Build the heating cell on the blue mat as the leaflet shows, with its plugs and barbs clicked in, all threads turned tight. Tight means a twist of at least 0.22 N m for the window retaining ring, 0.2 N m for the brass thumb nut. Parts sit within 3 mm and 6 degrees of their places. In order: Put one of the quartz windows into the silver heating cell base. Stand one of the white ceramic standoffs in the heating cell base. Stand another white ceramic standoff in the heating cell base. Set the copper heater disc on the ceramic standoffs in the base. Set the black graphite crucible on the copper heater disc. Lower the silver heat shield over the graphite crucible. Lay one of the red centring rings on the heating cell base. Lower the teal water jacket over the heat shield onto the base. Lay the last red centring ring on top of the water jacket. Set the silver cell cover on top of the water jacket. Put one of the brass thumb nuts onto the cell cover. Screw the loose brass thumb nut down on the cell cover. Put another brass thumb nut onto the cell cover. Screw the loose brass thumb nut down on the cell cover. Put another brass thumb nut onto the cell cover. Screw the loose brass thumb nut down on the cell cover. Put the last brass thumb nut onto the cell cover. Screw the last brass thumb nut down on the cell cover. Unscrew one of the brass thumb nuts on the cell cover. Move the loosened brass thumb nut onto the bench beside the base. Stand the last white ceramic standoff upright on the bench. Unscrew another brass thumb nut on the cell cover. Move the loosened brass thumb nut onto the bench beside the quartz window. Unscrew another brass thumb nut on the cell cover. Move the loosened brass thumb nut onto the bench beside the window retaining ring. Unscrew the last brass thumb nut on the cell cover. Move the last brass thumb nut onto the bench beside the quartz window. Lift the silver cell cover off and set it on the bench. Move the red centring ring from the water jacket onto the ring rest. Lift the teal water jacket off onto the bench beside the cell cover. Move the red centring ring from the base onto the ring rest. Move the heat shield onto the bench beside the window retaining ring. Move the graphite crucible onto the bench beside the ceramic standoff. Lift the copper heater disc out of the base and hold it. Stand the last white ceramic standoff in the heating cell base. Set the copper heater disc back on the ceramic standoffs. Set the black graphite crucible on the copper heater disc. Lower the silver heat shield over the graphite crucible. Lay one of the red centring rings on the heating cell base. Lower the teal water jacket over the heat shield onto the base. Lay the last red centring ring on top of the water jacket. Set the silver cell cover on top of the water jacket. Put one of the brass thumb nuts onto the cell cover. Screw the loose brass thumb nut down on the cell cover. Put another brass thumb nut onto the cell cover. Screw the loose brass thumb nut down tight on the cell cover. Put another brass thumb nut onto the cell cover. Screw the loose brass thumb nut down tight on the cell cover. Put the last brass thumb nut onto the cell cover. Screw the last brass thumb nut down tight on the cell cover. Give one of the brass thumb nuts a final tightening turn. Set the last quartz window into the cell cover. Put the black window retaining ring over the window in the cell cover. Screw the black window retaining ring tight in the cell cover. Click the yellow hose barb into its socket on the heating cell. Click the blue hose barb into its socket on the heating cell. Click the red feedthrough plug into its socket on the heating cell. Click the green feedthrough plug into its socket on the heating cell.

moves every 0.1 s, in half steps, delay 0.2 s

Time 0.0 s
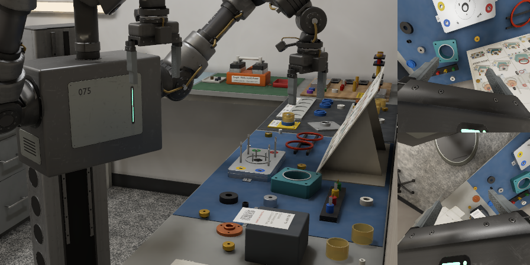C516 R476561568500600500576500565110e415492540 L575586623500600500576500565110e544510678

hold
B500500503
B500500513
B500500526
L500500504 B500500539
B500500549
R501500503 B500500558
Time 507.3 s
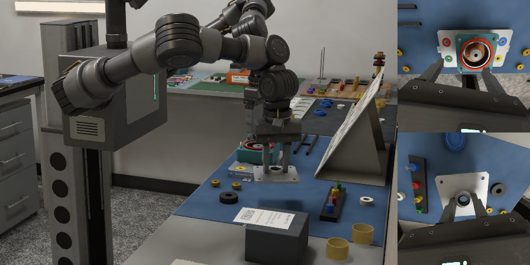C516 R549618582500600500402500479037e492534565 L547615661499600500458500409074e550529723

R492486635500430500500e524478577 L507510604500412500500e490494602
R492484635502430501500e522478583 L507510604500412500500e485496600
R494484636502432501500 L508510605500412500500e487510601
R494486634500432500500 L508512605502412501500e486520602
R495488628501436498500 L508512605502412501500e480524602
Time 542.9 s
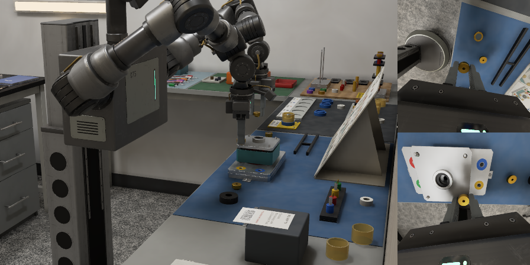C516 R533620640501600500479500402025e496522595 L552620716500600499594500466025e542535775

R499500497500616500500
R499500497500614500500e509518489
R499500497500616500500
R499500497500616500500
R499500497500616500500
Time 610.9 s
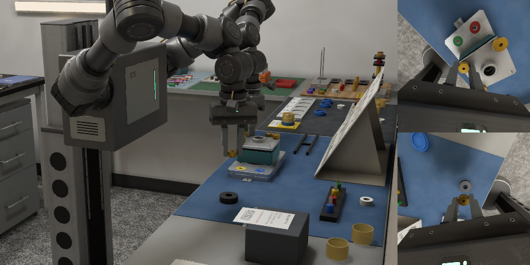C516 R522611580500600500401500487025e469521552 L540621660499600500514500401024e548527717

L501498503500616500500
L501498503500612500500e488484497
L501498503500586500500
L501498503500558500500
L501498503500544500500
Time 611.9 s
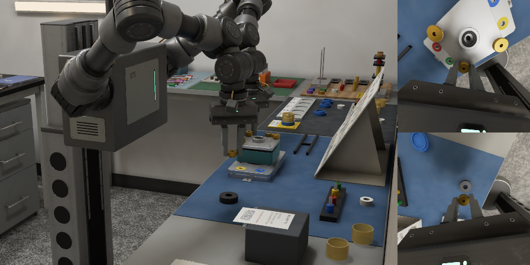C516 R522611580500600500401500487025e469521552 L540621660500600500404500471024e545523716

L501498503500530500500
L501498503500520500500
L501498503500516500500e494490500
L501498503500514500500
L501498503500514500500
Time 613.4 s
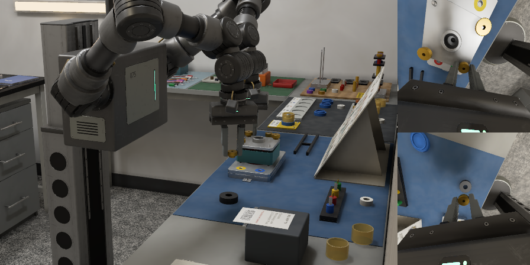C516 R522611580500600500401500487025e469521552 L540621660500600500402500521024e544521716

L499500502500496500500
hold
hold
L500500500
hold
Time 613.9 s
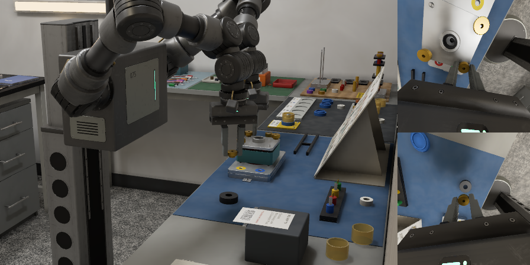C516 R522611580500600500401500487025e469521552 L540621660500600500403500523024e544522716

L500500500500506500500
L500500500500518500500
L500500500500522500500
hold
hold
hold
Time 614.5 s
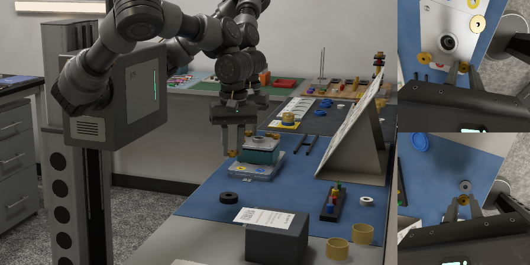C516 R522611580500600500401500487025e469521552 L540621660500600500405500532024e544522716

L500500500500502500511
hold
hold
hold
R502500505500490500500 L499486502
R507500514500474500500 L500462504
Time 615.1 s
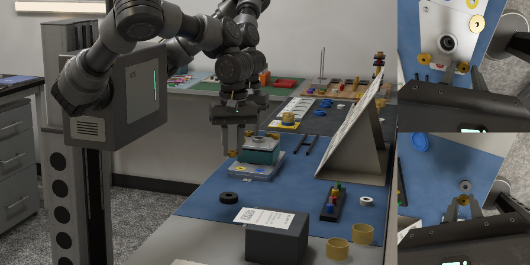C516 R522611580500600500401500487025e469521552 L540621660500600500405500533035e544522716

R515498528500452500500 L509456530500490500503
R523498540500432500500 L522470572500474500500
R528498548500418500500e528486542 L536490606500462500500e503496603
R528498553500414500500e528484546 L544506620500458500500e504506612
R527498550501412498500e527486546 L541514621500458500500e504516612
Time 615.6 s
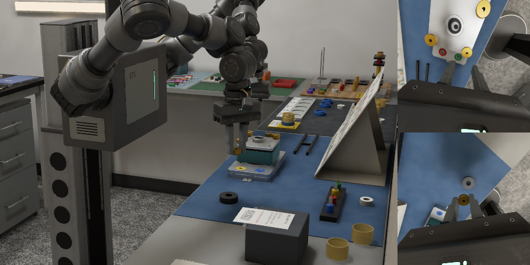C516 R527611587499600500418499443025e475519559 L544613673500600500401500517038e543518731

R528500548501412498500e527490546 L539516620502458501500e500526615
R528500548501412498500e527490550 L539514620502458501500e502546620
R527500550500412500500 L541516621501460498500
R527500550500410500500 L542518623501458498500
R527500550500412500500 L542518619503458499500
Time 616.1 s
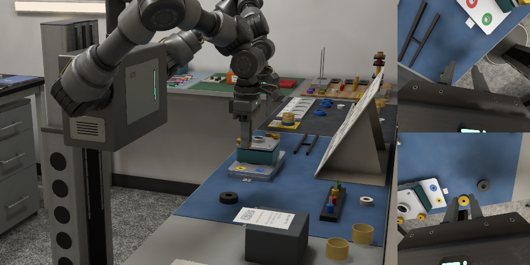C516 R534611600500600500485500401025e482516572 L555617705500600499402500479038e543527762

R526498547503410499500 L537530604502462501500
R528498546503412499500e523502544 L528550579502470501500
R528500546500412500500e522504546 L517560548503480499500
R528502548500412500500 L509550521501490498500
R526500547500412500500 L502532505
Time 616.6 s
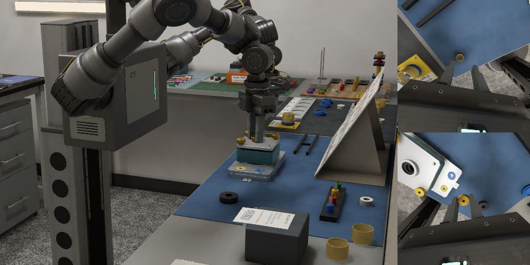C516 R541610614500600500562500421025e488516585 L563628728500600500413500451038e540539781

R526498547501412498500 L498518499
R526498547501412498500e520508547 L498510499e505496493
R528500548500412500500e521514543 Le502494494
R527506546502414501500e523520540
R522516537502422501500e523524529
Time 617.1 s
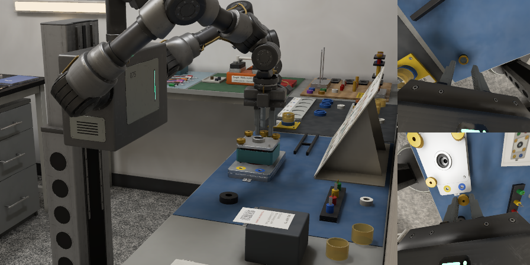C516 R549610626500600500600500490025e493517598 L563633729500600500414500450038e541541782

R515522528500442500500e520524519
R507526516501468498500e518522508 L501498498
R504524506501486498500e514520497
R500518500e512518492
R500510500e509512495
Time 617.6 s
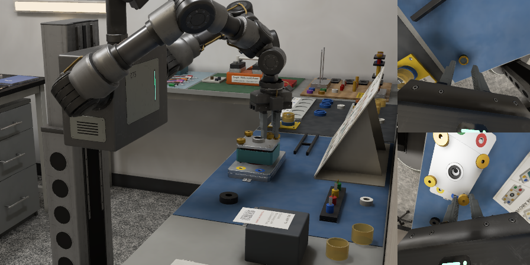C516 R552616633500600500594500534025e498523602 L563633729500600500414500450038e541542782

Re505506498
R498500499
hold
hold
hold
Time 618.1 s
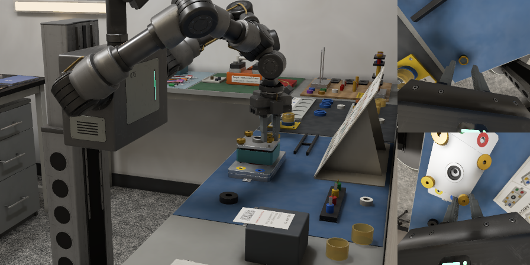C516 R552617633500600500594500534025e499525601 L563633729500600500414500450038e541541782

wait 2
R500502500
R501506498
R499508497
R498508499
R500508500
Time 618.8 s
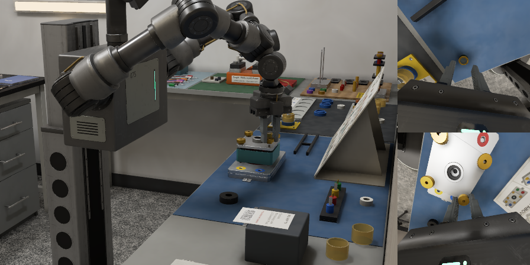C516 R552618633500600500594500534025e499525601 L563633729500600500414500450038e541541782

R500508500
R500506500
hold
R500500500
hold
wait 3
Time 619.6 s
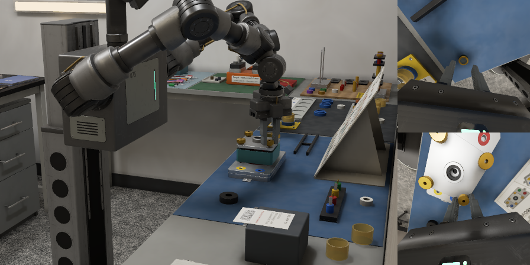C516 R552620633500600500594500534025e500526601 L563633729500600500414500450038e541542782

hold
R500500500500508500500
R500500500500546500500
R500500500500586500500
R500500500500608500500
R500500500500614500500
R500500500500616500500
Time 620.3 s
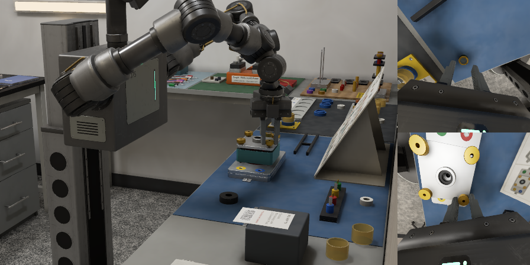C516 R552620633500600500599500483025e501529598 L563633729500600500414500450038e541541782

R500500500500614500500
R500500500500614500500
R501500498500612500500e508514497
R501500498498612499500e504506502
R501500498498614499500e500498504
